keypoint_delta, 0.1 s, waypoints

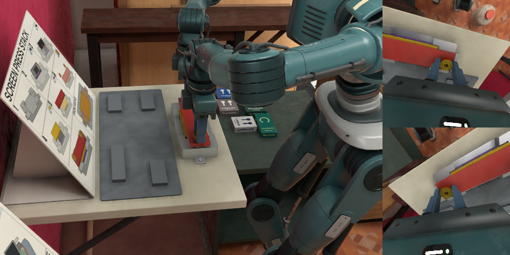R 18 695 1166, 0 100 0, -11 0 -99, 29. L 44 696 993, 0 100 0, 16 0 -99, 29. Base. Camera 759, 2 57 82, 100 -3 0

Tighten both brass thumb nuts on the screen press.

R498502500527500473473500527 L500499499467500521533500482 B500500500
